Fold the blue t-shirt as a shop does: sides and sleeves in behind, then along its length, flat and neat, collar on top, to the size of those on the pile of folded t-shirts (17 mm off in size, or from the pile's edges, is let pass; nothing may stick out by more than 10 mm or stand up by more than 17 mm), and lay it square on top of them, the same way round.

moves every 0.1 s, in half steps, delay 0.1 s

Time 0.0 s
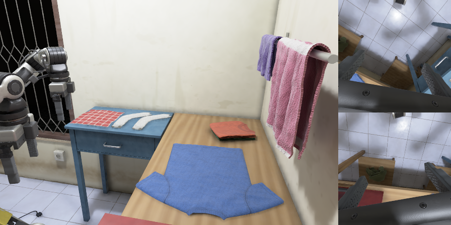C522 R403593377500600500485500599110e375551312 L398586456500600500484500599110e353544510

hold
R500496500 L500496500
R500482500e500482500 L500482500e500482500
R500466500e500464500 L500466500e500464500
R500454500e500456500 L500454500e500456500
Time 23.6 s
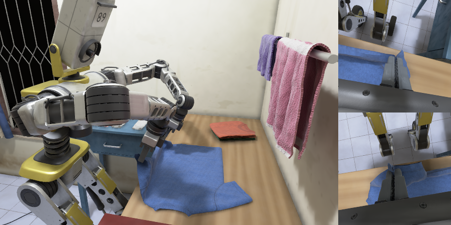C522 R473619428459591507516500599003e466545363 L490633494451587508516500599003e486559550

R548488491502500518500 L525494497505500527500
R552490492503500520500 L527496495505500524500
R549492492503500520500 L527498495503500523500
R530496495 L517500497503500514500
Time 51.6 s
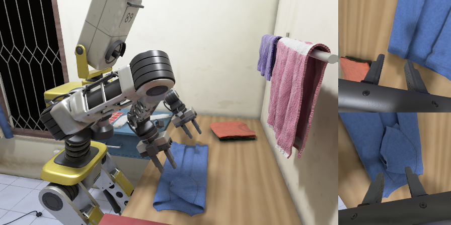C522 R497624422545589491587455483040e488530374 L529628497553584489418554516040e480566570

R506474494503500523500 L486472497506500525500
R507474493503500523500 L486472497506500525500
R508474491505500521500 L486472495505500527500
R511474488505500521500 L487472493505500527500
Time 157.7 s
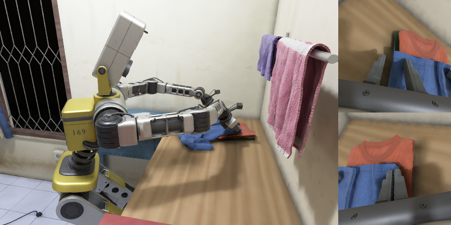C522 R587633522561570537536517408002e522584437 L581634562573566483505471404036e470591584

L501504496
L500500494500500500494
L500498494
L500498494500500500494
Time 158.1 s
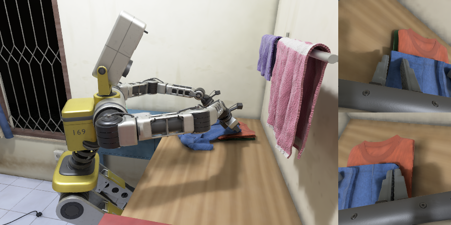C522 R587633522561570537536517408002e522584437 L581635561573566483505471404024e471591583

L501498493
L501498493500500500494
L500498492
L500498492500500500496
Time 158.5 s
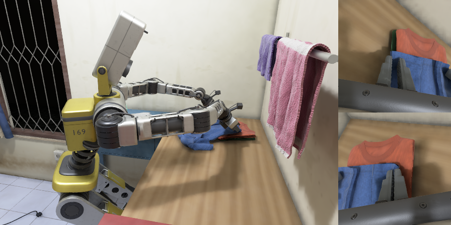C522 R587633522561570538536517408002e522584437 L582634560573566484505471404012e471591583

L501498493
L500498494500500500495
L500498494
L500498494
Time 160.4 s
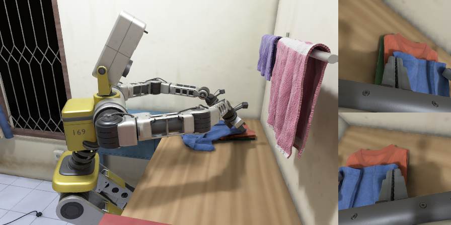C522 R593631519562569538537517409002e523584436 L587631555574565484504471404002e476590579

R524498501501500496500 L523500502
R521500501 L521500504
R520500502 L520502502501500499500
R518500504501500499500 L518502504
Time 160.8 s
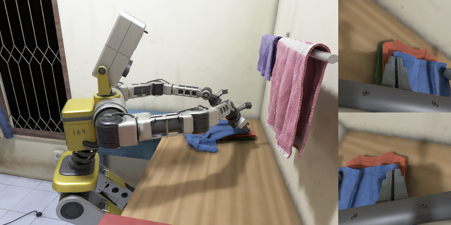C522 R598631519563568538537517409002e522585439 L592631555575564484504472404002e479591575

R516504507 L516504504500500497500
R514506505500500497500 L514504505500500497500
R514506508 L514506508
R513504507 L513506507501500499500
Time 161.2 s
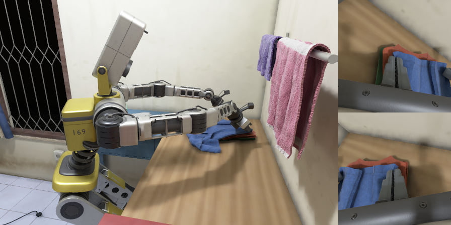C522 R601631520564567538537516409002e521587443 L596632556576563484503472404002e482593572

R506504506501500499500 L507504504
hold
hold
hold
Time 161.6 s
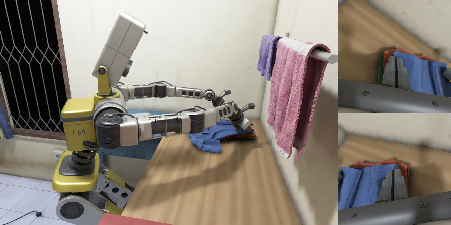C522 R603632521565566538537517409002e519589446 L597633557576563485503473404002e483593570

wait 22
R504500496500500500510 L503502506500500500510
R507500490500500500515 L503502511500500500516
R508500489 L500502511
R504500490500500500509 L499500510500500500508
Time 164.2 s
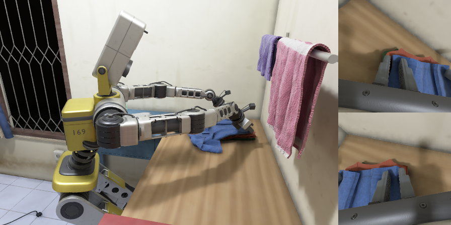C522 R603632520565566538537517409017e520589445 L597633559576563485503473404018e483594570

R504500490 L499500510
R503498491 L500498508
R500492494 L499492507
R499484496500500500504 L497486506500500500504
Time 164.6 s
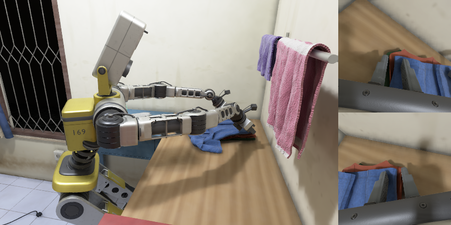C522 R604632518565566538537517409026e520589444 L597633561576563485503473404026e483594570

R497476494 L496478504
R497472494 L494472503
R496470493 L494470503
R493472496 L493472502499500501500
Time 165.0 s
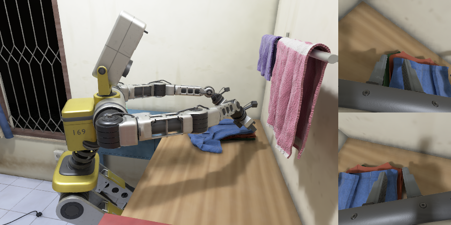C522 R604627516565566538537516409030e521586441 L596628562576563485503473404030e482592572

R490476493499500501500 L490476499494492506500
R484480490499500504503 L486478495489484512503
R478480485499502507500 L481478490486482517500
R473480482499502507500 L476478488486482517500
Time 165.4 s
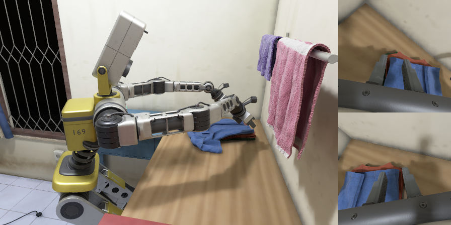C522 R601622515564567538537517409033e522582437 L594623561574565486510469406033e481588574

R467482479499502507500e505470463 L471480484486482517500e493468507
R463482478 L467480482486482517500
R457482478500500506500 L464480479486482517500
R456484477499500507500 L463482478486482517500
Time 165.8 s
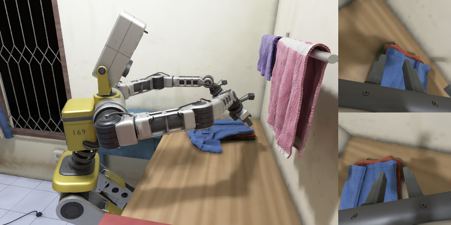C522 R594617511561570537535518408033e524576429 L588618558567573489528461412033e480581575

R456484477499502507500 L461484477486482517500
R453488477499502507500 L459486477486482517500
R451490475497500506500 L459488477486484517500
R453492477497500506500 L461490477486484517500
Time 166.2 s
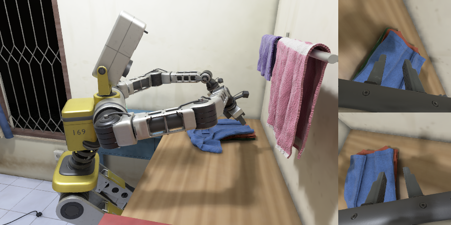C522 R584614505558573536533519407033e524571419 L579614553559580489545457422033e477577577

R457494478499502507500 L464492477486482517500
R459496480499502507500 L466496478486480517500
R460498481500500506500 L467500479490478516500
R461500482 L469502481495474517500
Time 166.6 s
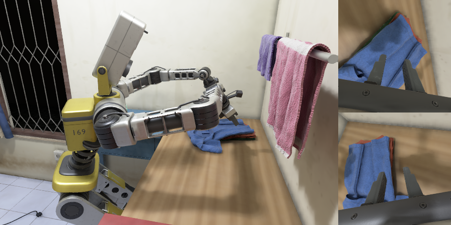C522 R574612500555576534531519407033e523569412 L571613548549586488561456434033e476574578

R464502482501498504500 L469504481496470518500
R464500482501498504500 L468504478497470517500
R463500484501498504500e494490477 L468506478497472517500
R463500484 L470510479496472518500
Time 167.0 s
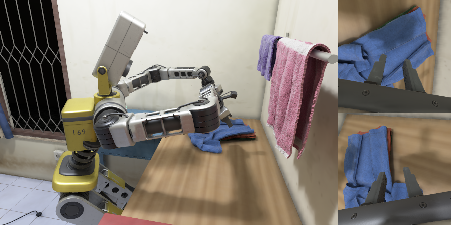C522 R566612496553577536532521408033e522568406 L564613543540592495579463450033e477571576

R463502484501500504500 L469512481496470518500
R463504484500500506500 L470512479496470518500
R463502484500498506500 L470514479497472517500
R463502484501498504500 L470518479497472517500
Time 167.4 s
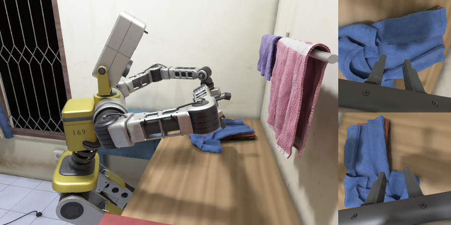C522 R557613493550578536532522408033e521567401 L557616539528596500592474471033e479569573

R463504484501498504500 L468520478495470517500
R464504485 L468522478495470517500e508494489
R464504485501498504500 L470524479496472518500e510496487
R463506484 L471524478496472518500
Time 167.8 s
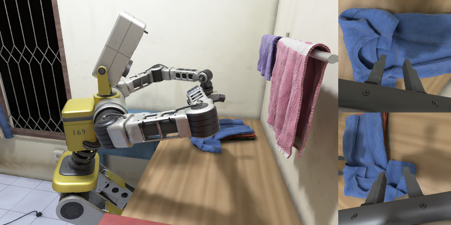C522 R549613489548579538532524409033e520567396 L550620534515599501599486493033e481569571

R463508484501500504500 L470528479496470518500
R466508487500500506500 L471528481496472516500
R480504492 L483516486499484510500
R493502499
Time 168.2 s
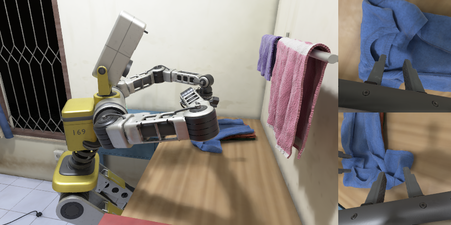C522 R541615486545580539532526409033e519567392 L544626529501600500599499515033e483570569

hold
hold
L494516497499500501500
L490530493499500504500
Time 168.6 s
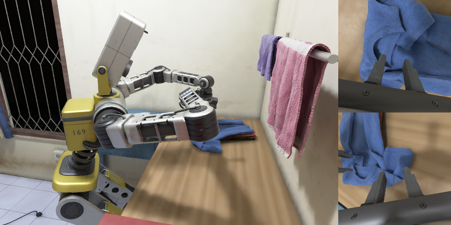C522 R540615485544581539532526409033e519567392 L543626529500600501599500517033e483571569

L490534493
L490532493500500503500
L493530496499500504500
L496526496499500504500
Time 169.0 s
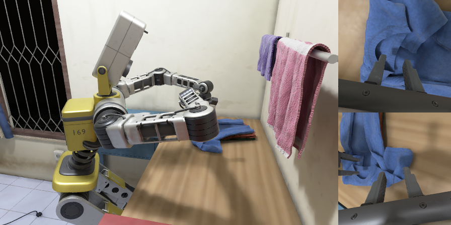C522 R540615485544581539532526409033e519567392 L541633527497600500598503517033e484574569

L497522497
L500522500
L500520500
L500518500
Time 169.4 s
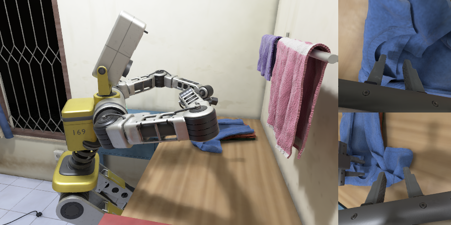C522 R540615485544581539532526409033e519567392 L540639527495600499598505517033e484576569

L500516500
L500514500
L500512500
L500510500
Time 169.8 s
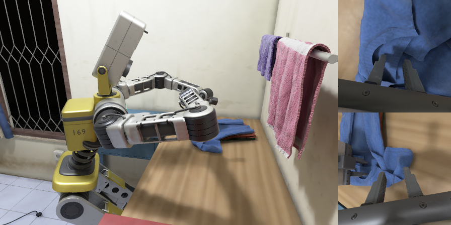C522 R540615485544581539532526409033e519567392 L540642527495600499598505517033e485578569

L500506500
L500502500500500500495
L497500500
L494500500500500500494
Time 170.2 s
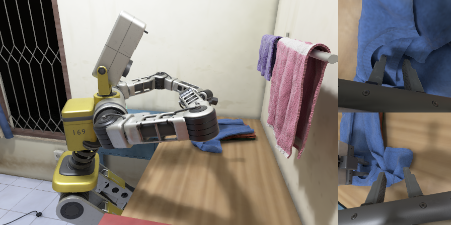C522 R540615485544581539532526409033e519567392 L540644527495600499598505517028e485579569

L494500500
L496500499500500500494
L494498497
L493498499499500501495
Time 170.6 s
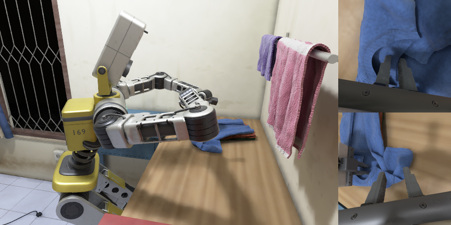C522 R540615485544581539532526409033e519567392 L539644527495600499598505517016e484579569

L494500500
L493500499500500500497
L493500499
L494500500500500500495
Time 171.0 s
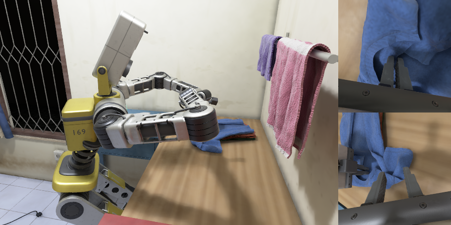C522 R540615485544581539532526409033e519567392 L537644526495600499598505517006e484579570

L496500499
L496500499
L496500499
hold
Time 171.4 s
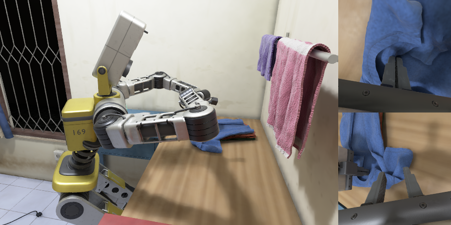C522 R540615485544581539532526409033e519567392 L536643526495600499598505517002e483578571

hold
hold
L500486500501500496500
L499474501501500493500
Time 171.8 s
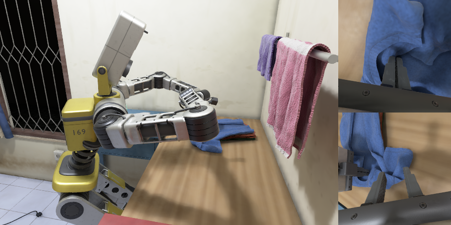C522 R540615485544581539532526409033e519567392 L536643526495600499598505517002e483578571

L497470500503500491500
L496472499503500491500
L496474499501500490500
L494476500500502492500
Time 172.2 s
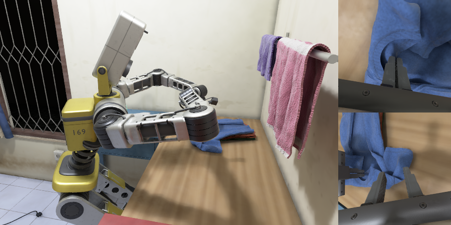C522 R540615485544581539532526409033e519567392 L535637526502600501598498517002e481575573

L490474499501502490500
L483474497503502489500
L476474496504502487500
L470476496504504487500
